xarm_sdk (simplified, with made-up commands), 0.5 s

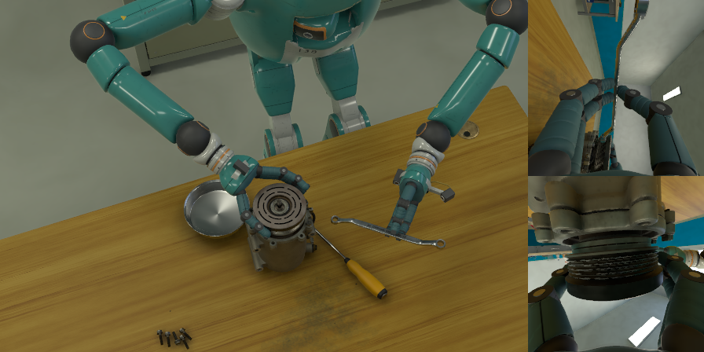R 612 -247 192, 73 59 -33, -62 79 4, 111, tips 0 -65 145, 12 62 147, -12 65 147. L 734 -50 206, 76 -64 -5, 5 -2 100, 1, tips 0 9 145, 12 -9 146, -12 -9 146. Camera 1522 -479 1729, -54 12 -83, 28 96 -4
right.set_servo_cartesian([611.8, -246.9, 191.6, 172.4, 70.4, -149.1])
right.set_gripper_position(751)
right.move_thumb(0.0, -65.2, 144.6)
right.move_index(11.5, 62.0, 146.8)
right.move_middle(-11.5, 64.7, 147.4)
left.set_servo_cartesian([734.1, -50.3, 206.1, 93.0, 0.7, 49.8])
left.set_gripper_position(5)
left.move_thumb(0.0, 9.0, 145.0)
left.move_index(11.5, -8.8, 146.0)
left.move_middle(-11.5, -9.0, 146.2)

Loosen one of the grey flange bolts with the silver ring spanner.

right.set_servo_cartesian([608.8, -247.5, 187.2, 172.6, 69.7, -148.8])
right.set_gripper_position(850)
right.move_thumb(0.0, -74.7, 145.8)
right.move_index(11.5, 74.0, 146.8)
right.move_middle(-11.5, 74.2, 146.3)
left.set_servo_cartesian([733.9, -50.3, 207.2, 92.9, 0.7, 49.8])
left.set_gripper_position(0)
left.move_thumb(0.0, -3.1, 139.7)
left.move_index(11.5, 2.1, 141.1)
left.move_middle(-11.5, 2.9, 141.2)
